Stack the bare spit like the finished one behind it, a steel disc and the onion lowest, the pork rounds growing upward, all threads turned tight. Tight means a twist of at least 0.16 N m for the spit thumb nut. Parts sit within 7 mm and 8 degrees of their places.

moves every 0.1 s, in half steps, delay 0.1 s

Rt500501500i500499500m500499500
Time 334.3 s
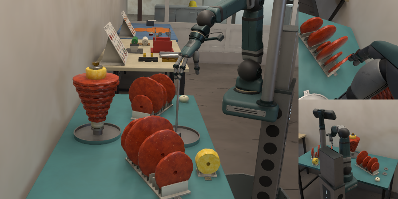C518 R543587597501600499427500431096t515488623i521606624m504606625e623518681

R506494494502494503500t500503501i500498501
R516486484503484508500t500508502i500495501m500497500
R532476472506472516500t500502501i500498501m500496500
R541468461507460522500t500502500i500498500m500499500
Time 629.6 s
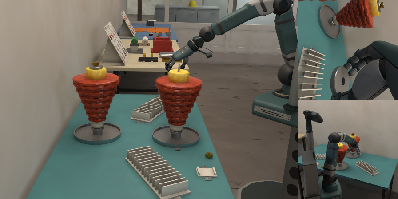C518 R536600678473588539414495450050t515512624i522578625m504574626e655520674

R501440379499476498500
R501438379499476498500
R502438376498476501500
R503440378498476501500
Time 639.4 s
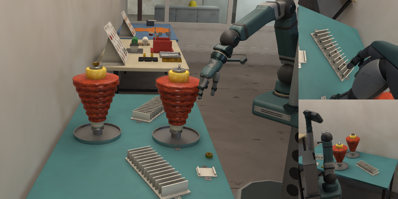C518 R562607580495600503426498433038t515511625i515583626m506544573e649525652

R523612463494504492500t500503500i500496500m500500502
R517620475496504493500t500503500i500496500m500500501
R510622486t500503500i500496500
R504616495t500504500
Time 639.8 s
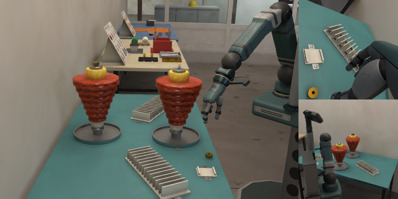C518 R565628574500600500424500435033t515513625i515579626m506543574e644529646

R503594501t500504499i500495499m500500499
R501564502t500502500i500499500m500500499
R503534501m500501500
R500512500m500500501
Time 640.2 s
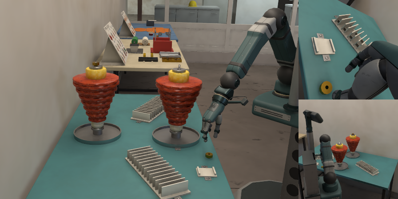C518 R566646574500600500424500435028t515517624i515576625m506543574e637535640

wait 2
R500498500
hold
R500498500
hold
R500498500
hold
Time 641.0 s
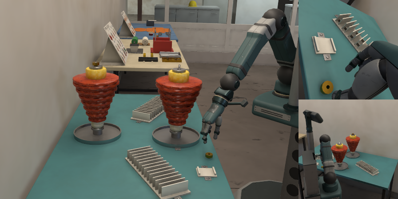C518 R566646574500600500424500435029t515516624i515577626m506543575e636536639

hold
hold
R500520500
R500540500
R500558500
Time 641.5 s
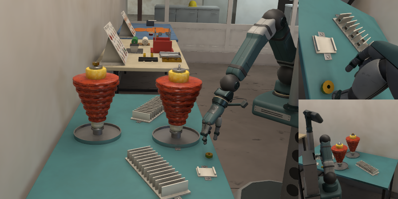C518 R566648574500600500424500435029t515516624i515577626m506543575e636536639

R500562500t500501500i500498500
R500552500t500505499i500494499m500500498
R500538500t500504500i500497500m500500499
R500526500t500506499i500495499
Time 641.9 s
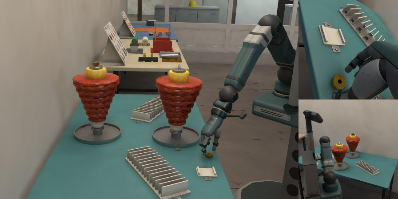C518 R565660574500600500424500435025t515518624i515574625m506543574e631542635

R502522499t500499500i499500500m500500501
R500514500t500499500i500501500
hold
Ri500501500
